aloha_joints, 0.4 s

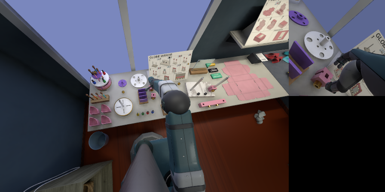R joints -86 65 79 -2 -12, 96 675 101, 12 1 -99, -9 100 0, 56, tips 15 11 124, 24 83 125, 6 83 125. Torso joints 766. Base. Head 80 67. Camera -53 231 913, 7 38 -92, 99 -17 0
[-1.503, 1.143, 1.377, -0.037, -0.202, 0.58, 0.015, 0.011, 0.124, 0.024, 0.083, 0.125, 0.006, 0.083, 0.125, 0.766, 0.000, 0.000, 0.000, 1.399, 1.169]

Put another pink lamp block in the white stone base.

[-1.505, 1.144, 1.377, -0.038, -0.201, 0.59, 0.015, 0.011, 0.124, 0.024, 0.083, 0.125, 0.006, 0.083, 0.125, 0.766, -0.012, 0.000, 0.000, 1.397, 1.169]
